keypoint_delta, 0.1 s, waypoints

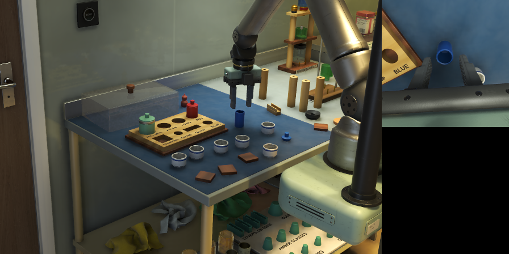R 177 659 1768, 0 100 0, 94 0 35, 44. Camera 738, 1 39 92, 100 -3 0

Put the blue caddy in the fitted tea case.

R499500500502500499501500501
